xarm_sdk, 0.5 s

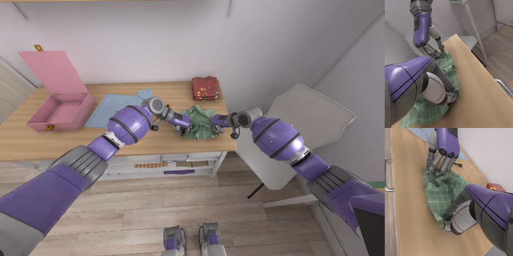R 504 -152 755, 2 1 -100, 71 70 2, 4, tips 15 34 124, 21 52 126, 4 55 125, -13 49 122. L 511 6 757, 0 -3 -100, -3 100 -3, 3, tips 15 -34 125, 21 -51 126, 4 -53 126, -13 -50 122. Base. Head -5 55. Camera 155 -6 1308, 57 -5 -82, -9 -100 0
right.set_servo_cartesian([504.2, -151.5, 755.1, 178.8, 0.1, 134.7])
right.set_gripper_position(40)
right.move_thumb(14.8, 34.2, 124.3)
right.move_index(20.9, 52.5, 125.8)
right.move_middle(4.2, 54.9, 125.1)
right.move_ring(-12.5, 48.9, 122.2)
left.set_servo_cartesian([511.1, 6.2, 756.5, -178.4, 0.1, -178.6])
left.set_gripper_position(29)
left.move_thumb(15.3, -33.6, 125.4)
left.move_index(21.4, -50.9, 125.7)
left.move_middle(3.9, -52.9, 126.4)
left.move_ring(-12.6, -49.9, 122.1)
base.move(0.0, 0.0, 0.0)
head.move(-4.9, 55.1)

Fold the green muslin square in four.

right.set_servo_cartesian([504.4, -151.4, 752.0, 178.7, 0.0, 134.7])
right.set_gripper_position(2)
right.move_thumb(15.7, 45.9, 121.5)
right.move_index(20.7, 43.1, 122.9)
right.move_middle(4.0, 48.5, 123.9)
right.move_ring(-12.5, 48.4, 122.0)
left.set_servo_cartesian([510.6, 7.4, 752.5, -178.5, -0.1, -178.5])
left.set_gripper_position(0)
left.move_thumb(21.3, -79.1, 100.2)
left.move_index(18.1, -24.4, 111.5)
left.move_middle(5.0, -38.4, 118.3)
left.move_ring(-12.5, -47.6, 122.0)
base.move(0.0, 0.2, 0.0)
